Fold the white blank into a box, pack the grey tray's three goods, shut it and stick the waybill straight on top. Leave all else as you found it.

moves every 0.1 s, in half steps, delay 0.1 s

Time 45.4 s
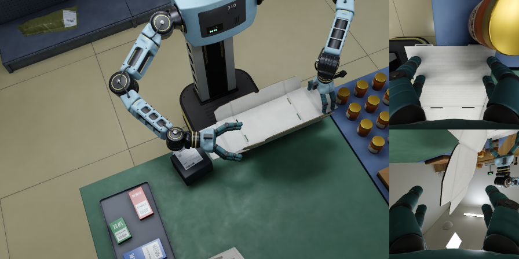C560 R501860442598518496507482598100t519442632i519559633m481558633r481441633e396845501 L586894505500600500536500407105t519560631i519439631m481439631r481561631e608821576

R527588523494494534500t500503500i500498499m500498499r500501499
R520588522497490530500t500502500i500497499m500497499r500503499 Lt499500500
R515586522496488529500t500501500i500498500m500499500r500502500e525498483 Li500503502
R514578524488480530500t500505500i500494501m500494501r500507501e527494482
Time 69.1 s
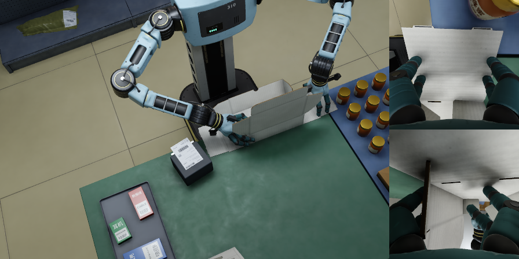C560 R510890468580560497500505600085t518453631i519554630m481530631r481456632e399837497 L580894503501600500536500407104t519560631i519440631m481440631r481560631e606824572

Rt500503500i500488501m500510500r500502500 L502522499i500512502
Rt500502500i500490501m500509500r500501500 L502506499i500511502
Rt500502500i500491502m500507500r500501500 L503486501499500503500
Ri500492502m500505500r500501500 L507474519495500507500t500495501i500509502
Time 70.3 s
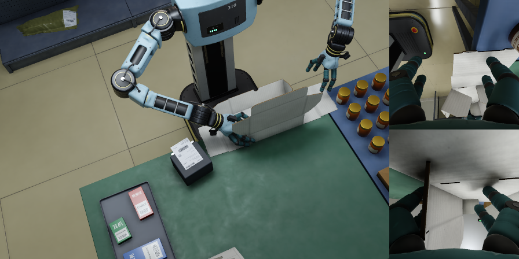C560 R511890469579561498500504600086t518451631i519553629m481545631r481451631e399837497 L587889527466591476533488406104t519560632i519440631m481440631r481559632e611827612

L565522586464502549500e458510596
Rt500504500i500490502m500497500r500504500 L548516561473502536500
Rt500508500i500485503m500491500r500510501 L527508532
Rt500510501i500483503m500488500r500513501
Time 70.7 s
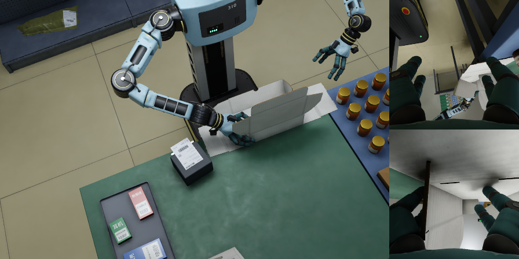C560 R511890469579561498500504600086t518451631i519553629m481544631r481452631e399837497 L596892540445574461536479409104t519560632i519440631m481440631r481560631e605828630

Rt500507501i500485503m500493500r500509501 L503502501498500501500
Rt500505500i500487502m500499500r500504500
Rt500503500i500488502m500505500r500501500 L500502500
Rt500502500i500490502m500506500r500499500
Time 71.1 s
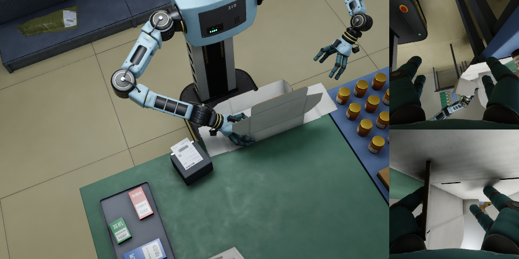C560 R511890468579561498500504600085t518452631i519554629m481536631r481455631e399837497 L596892541444572460536478409104t519560632i519440631m481440631r481560631e604828631

Rt500501500i500492502m500507500r500499500 L498512496t500496500i500504500m500505500r500496500
Rr500499500 L496534491502500504500
Ri500493502m500504500 L494556487i500504500
Rt500501500i500494502 L492572488501500506500t500499500
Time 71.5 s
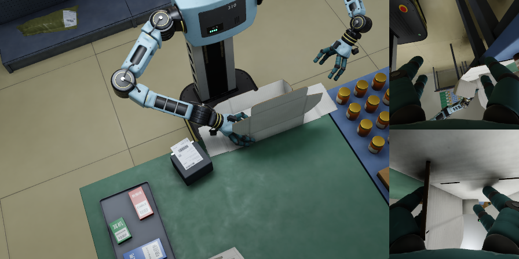C560 R511890469579561498500504600086t518451631i519553629m481543631r481452631e399837497 L596894541443572460536478409098t519557632i519442632m481443631r481557632e604828630

L483570488501500506500t500492501i500514502m500514502r500486502
Rt500502500i500493502m500499500r500502500 L463554485t500498500i500504501m500504501r500497501
Rt500503501i500492503 L448530481t500491501i500514501m500515501r500486501
Rm500498500r500503501 L440506478499500498500t500503499i500495498m500494498r500505498
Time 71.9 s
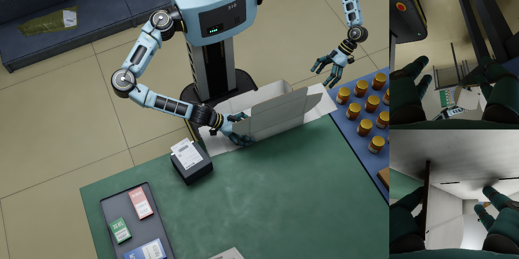C560 R511890469579561498500504600086t518451631i519553629m481544631r481452631e399837497 L592905538440570460537480409085t519552632i519451633m481451633r481549633e607829624

Ri500492502m500499500r500502500 L444482476496502495500
Rt500504500i500491502m500498500r500503500 L454456478494502492500
Rt500506500i500487502m500495500r500507500 L461440479492504488500r500506499
Rt500507500i500486502m500494500r500508500 L461434479491504487500i500498500m500498500r500504499
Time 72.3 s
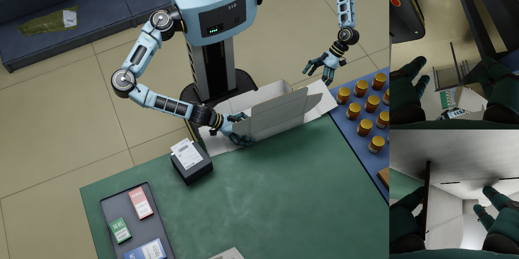C560 R511890469579561498499504600086t518451631i519553629m481543631r481453631e399837497 L583902534442571459536477409091t519554631i519447631m481447631r481553631e608829624

Rt500505500i500488502m500497500r500505500 L455440477493500486500
Rt500503501i500490503m500501500r500503501 L444450472496496487500r500502500
Ri500491503m500504500r500501501 L436464469504488489500
Rt500502501m500505500r500500501 L428476466509480491500
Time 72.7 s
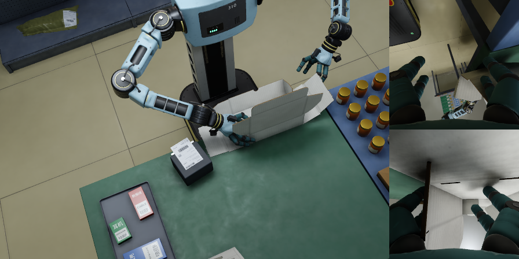C560 R511890469579561498499504600086t518452631i519554629m481539631r481454631e399837497 L577893531448574457534472410093t519554631i519445631m481445631r481556630e606828627

Rt500502500i500493502 L425482465512470492500r500499501
Rt500503500i500491502m500501500r500502500 L422482463514464493500
Rt500507500i500486502m500495500r500508500 L423482462514460493500r500498500
Rt500508500i500484502m500492500r500510500 L426480458515458490500r500498500
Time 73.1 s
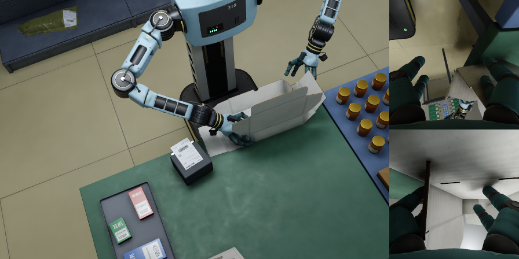C560 R511890469579561498500504600086t518451631i519553629m481543632r481452632e399837497 L563889524460580455548476416093t519554631i519445631m481445631r481557631e609828621

Rt500507500i500485502m500494500r500508500 L439480461511462490500r500497500e518496409
Rt500505500i500488502m500499500r500504500 L462486472505474493500e512492434
Rt500503500i500489502m500504500r500502500
Rt500502500i500490502m500505500r500500501
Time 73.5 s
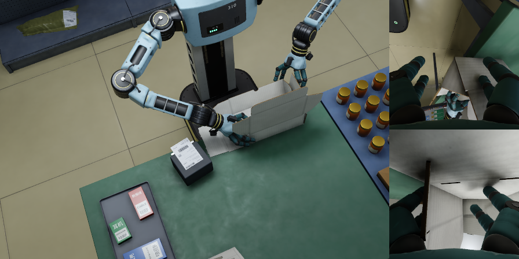C560 R511890469579561498499504600085t518452631i519554629m481537632r481455631e399836497 L554886519472584453562478424093t519554631i519445631m481445631r481553631e612827607

Rt500502500i500492502m500505499r500499500
Rt500502500m500504499 Lr500501500
Rt500501500i500493502m500504500r500499500 L501500497
Ri500494502 L505500488499502494500
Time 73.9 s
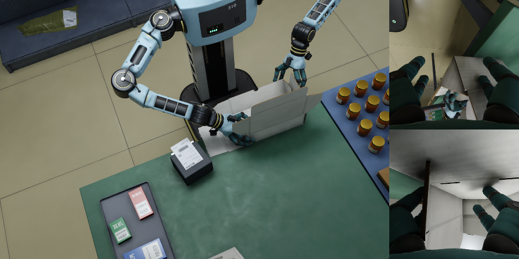C560 R511890469579561498499504600086t518451631i519553629m481543631r481452631e399837497 L554886519474584453563478426093t519554631i519445631m481445631r481553631e612827606

L509500478499504485500r500502500
Rm500501500 L512498470498504483500
L514498464498506483500
Rt500502501i500494502r500502500 L515496462500506487500
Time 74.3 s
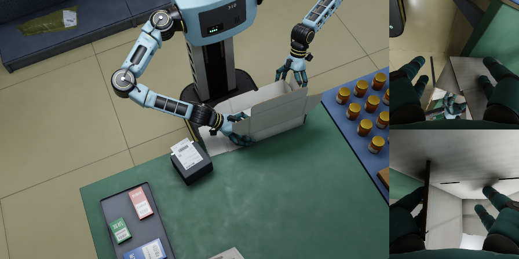C560 R511890469579561498500504600086t518450630i519553629m481545631r481451631e399837497 L556886516479585452561473425093t519554631i519445631m481445631r481554631e612827602

Rm500499500 L513494463501506488500
Rt500503501 L510488466500506491500
Rt500505500i500491502m500496500r500505500 L507482470499506489500
Rt500507500i500487502m500494500r500507500 L501472475497510486500
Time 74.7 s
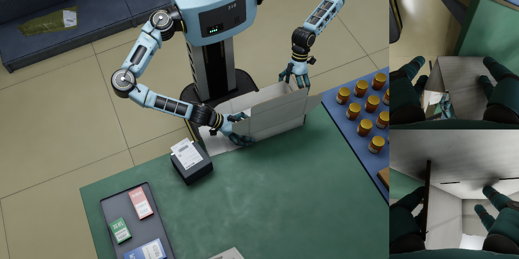C560 R511890469579561498500504600086t518450631i519553629m481545631r481452631e399837497 L558884510483587453556469423093t519554631i519445631m481445631r481554631e612826596

Rm500494500 L495466480498514479500m500501500
Rt500505501i500489503m500498500r500504501 L486468480498526470500m500502500
Rt500503501i500491503m500501500r500502501 L477476480498536463500m500503500
Ri500492503m500503500r500500501 L477486485498532470500r500501499
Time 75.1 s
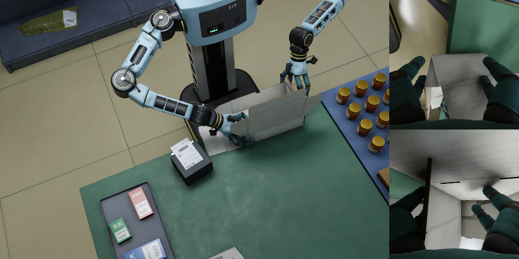C560 R511890468580561498500504600086t518451631i519553629m481540631r481454631e398837497 L558880507491588454545462419093t519554631i519445631m481443631r481555631e612824591

Rt500503500m500504500 Lm500503501
Rt500503500i500495502m500504500r500499500 L487498497500512491500m500503501r500497500
Rr500501500 Lr500495501
Ri500494502m500501500
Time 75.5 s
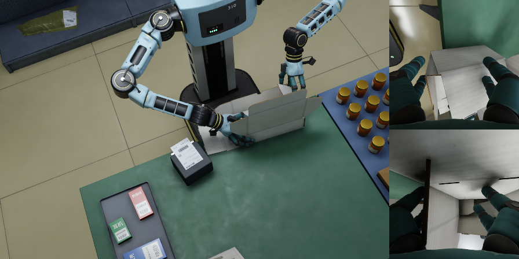C560 R511890468580561498499504600085t519450631i519551629m481543631r481452631e399837497 L555878505495589454532458415093t519554631i519445631m481445631r481559630e611822585

Rt500504501i500494502m500499500r500502500 Lr500493502
Ri500493502r500503500 Lt500499500i500501500r500492502
Rt500505501 L495502494501514493500t500489500i500512500m500501500r500483501
Ri500492502m500498500r500503500 L493500486504534480500r500484501
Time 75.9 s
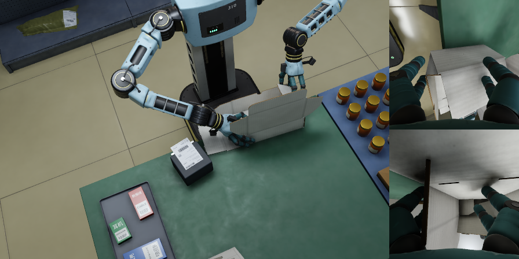C560 R511890469579561498499504600085t519450631i519551629m481543631r481453631e399837497 L555878505495589454531457415092t519554631i519446631m481445631r481558630e611822585

Rt500506500i500491502m500497500r500504500 L490502480506550471500t500489500i500512500m500501500e487480460
Rm500498500 L488504479507558465500t500501500i500500501m500503501r500496501
Rt500505500i500492502r500503500 L483512484511554463500t500496500i500509500m500516502r500487502
Ri500493502m500501500r500501500 L480522492513546463500t500486499i500524498m500533501r500472500
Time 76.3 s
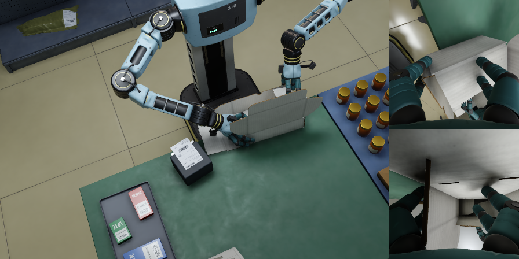C560 R511890469580561498499504600085t519450631i519551629m481541631r481454631e399837497 L554878502498590457501457410072t519544631i519456632m481443631r481550630e609820580

Rt500503501i500494502m500502500 L487526504513548467500t500474496i500540491m500549495r500456493
Ri500495502m500503500r500499500 L501520515514554478500t500477496i500535491m500543493r500460492
L512514514511562486500t500473493i500528489m500537488r500470489
Rt500503500i500496502m500503500 L520510504510566488500t500481496i500516494m500522493r500494498
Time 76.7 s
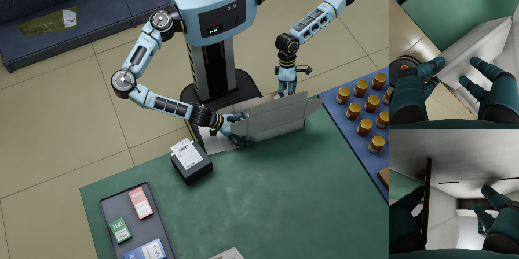C560 R511890469580560499499503600085t519449631i519551629m481543631r481452631e399837497 L552881503502593463467466412035t519532630i519480630m481472632r481512627e607818574

R500524500t500506500i500492502m500498500r500505500 L523506493506568490500t500488499i500505498m500507497r500507503
Rt500508500i500489502m500494500r500508501 L524504486505568488500t500496501i500498501m500497501r500515506
L523504482503568487500t500501502i500495502m500491502r500513504e504498507
Rt500506501i500491502m500497500r500505501 L519508480500570487500t500502501i500492502m500491502r500512503e499496498
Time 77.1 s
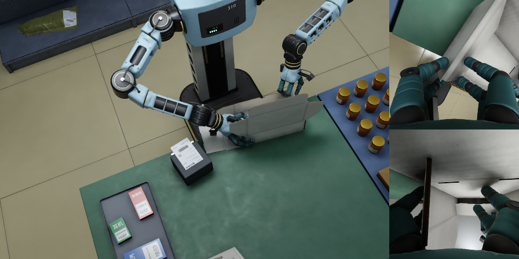C560 R511890468580559497502503600084t519450631i519551629m481541631r481453631e399837497 L554881503494594467434472431023t519523629i519483628m481478629r481515628e608819577

Rt500504501i500493502m500502500r500503501 L515508477498570487500t500503501i500492502r500510502
Ri500494502m500504500r500501500 L514508473498570487500t500504500i500495500m500493501r500508501
Rt500503501m500504500 L511516477499560489500i500498500m500493501r500506501
Ri500497501m500504500r500501500 L509528482502544490500t500507500i500494500m500492501r500508501
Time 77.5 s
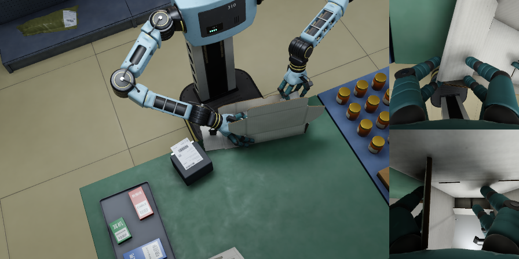C560 R510890468581559496503503600083t519450631i519550630m481542631r481452631e398837497 L556881500489595471410478462039t519526630i519471631m481475630r481526630e608818576

Rt500503500r500501500 L508532489503528492500t500513501i500487500m500482502r500516501
Rt500504500i500496502m500501500r500503501 Li500487500m500478502r500517501
R503504496503500501500i500495502m500499500 L502502495498496501500i500491501m500474503r500517501
L502500495i500498500m500470503r500518501
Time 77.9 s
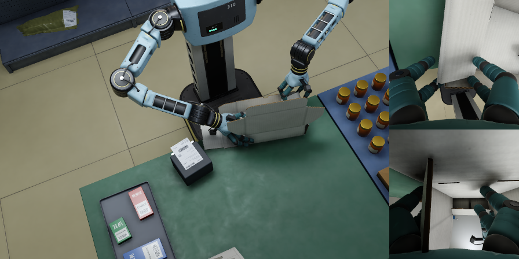C560 R510890469581558495503504600083t519449631i519549630m481544631r481451631e398837497 L556882500488596474406481473062t519538631i519460631m481477628r481533630e607819574

Lm500471501r500516500
Lm500496500
Rt500503501i500493501m500498500r500503500 Lm500507500r500502500
Rm500499500r500502500 Lm500512500r500494500
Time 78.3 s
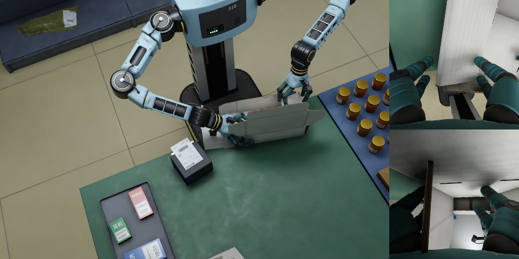C560 R510890468581558497503500600082t519452631i519550631m481543631r481453631e398837497 L557882498488595473407480470064t519540631i519459631m481449631r481550631e607819575

R501506502491498504500t500502500i500495500r500501500 L502508504500506500500r500491500
R500514504482494509500m500501500 L503518505500512496500r500491500
R500518504478492511500 L504522507500514496500r500491500
Ri500495501 Lr500491500
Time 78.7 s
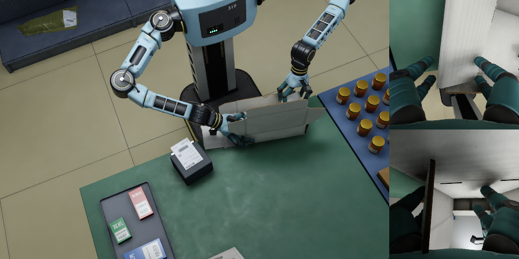C560 R511890468581559495502505600082t519452631i519550630m481543631r481453631e398836497 L557883499488595473405481474064t519540631i519460631m481459631r481545631e608819575

Ri500496501m500501500r500501500 L503510501499506498500r500492500
Rm500501500r500501500
Lr500493501
R500522500488496508500i500497501m500501500
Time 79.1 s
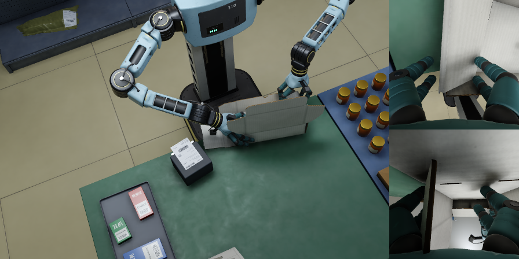C560 R510890469580559495501506600082t519452631i519550630m481543631r481452631e398836497 L557885499488595473404481478064t519540631i519460631m481460631r481542631e608820575

Rt500502500
Rr500501500 Lr500493500
hold
Lr500493500
Rm500501500 L505502496499502498500t500499500i500501500m500501500r500497500
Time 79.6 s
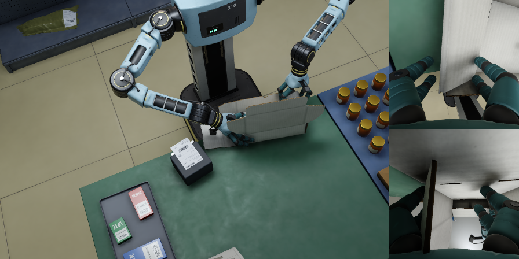C560 R510890469580560495502506600082t519451631i519549630m481544631r481452631e398836497 L557885499488595473404481478064t519540631i519460631m481460631r481541631e608820575

L508504480491506495500t500494499i500510499m500510499r500490499
L511504463485510492500
L514504451480512490500t500494499i500510499m500510499r500490499
R500522500 L515504448479514488500t500500501i500499500m500499500r500497500
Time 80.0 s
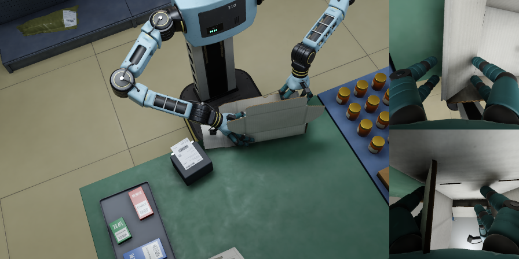C560 R510890469580560495501506600082t519451631i519549630m481544631r481452631e398836497 L558885496489594469403483482052t519535630i519467630m481467630r481537631e607820575

L515506448478514486500t500501501i500497501m500497501
L515504453479512488500i500496501m500496501
L509504469485508492500
L505502484
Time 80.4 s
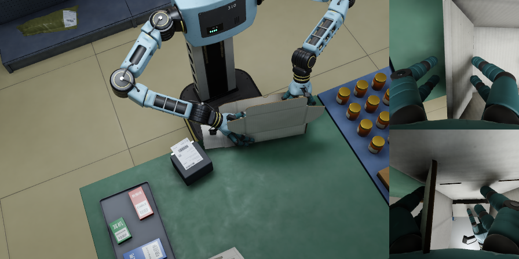C560 R510890469580560495501506600082t519451631i519549630m481544631r481451631e398836497 L560886487493591458401488492054t519535631i519466631m481466631r481537631e606821572

Lr500497501
Lr500496501
hold
Lr500495500
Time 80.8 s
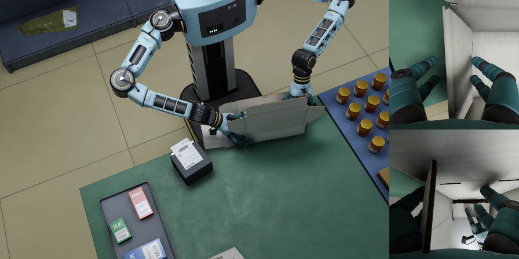C560 R510890469580560495501506600082t519451631i519549630m481544631r481451631e398836497 L560886486493590456401489493054t519535631i519465631m481465631r481537631e606821572

hold
L503502496497500499500t500495500i500505500m500505500r500499500
L504504485486496494500r500500499
L505506469470494488500t500495500i500505500m500505500
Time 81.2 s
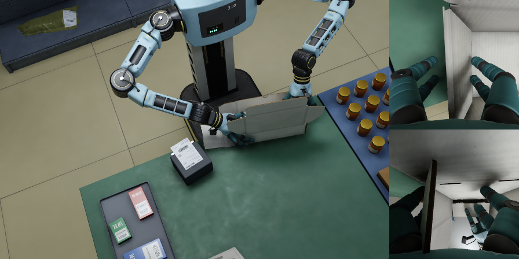C560 R510890469580560495501506600082t519451631i519549630m481544631r481451631e398836497 L561886485494589455401489493050t519533631i519467631m481467631r481537632e606821572

L504506458458492483500t500495500i500505500m500505500r500500499e495512489
L504506454454492483500t500495500i500505500m500505500
L504506454451490482500t500495500i500505500m500505500r500499500
R500522500 L503506456454492483500t500495500i500505500m500505500r500499501
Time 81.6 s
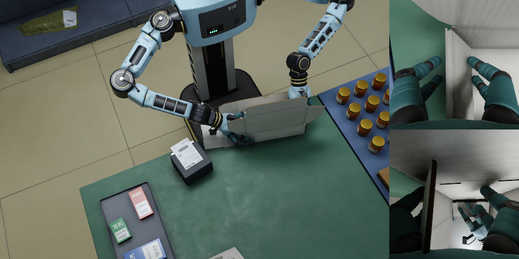C560 R510890469580560495501506600082t519451631i519549630m481544631r481451631e398837497 L562887479503579439401496490040t519528631i519472631m481472631r481539631e606823570

L501504470465494488500t500495500i500505500m500505500
L501502484t500500499i500505500m500505500r500499500
Lt500501500i500505500m500505500r500500499
Li500505500m500505500
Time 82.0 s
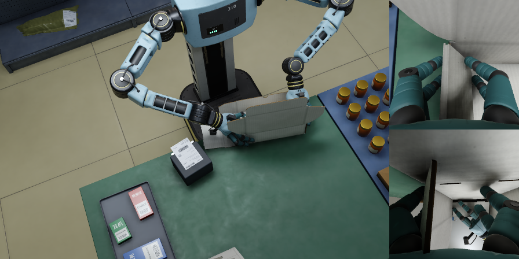C560 R510890469580560496501506600082t519451631i519549630m481544631r481451631e398837497 L562887473511564424401501486030t519524631i519478631m481478631r481540631e605828569

Li500505500m500505500r500499500
Li500501500m500505500r500499501
Lt500495499i500507498m500507498r500491501
Lt500487496i500519492m500519492r500478498
Lt500480492i500530485m500529485r500466492
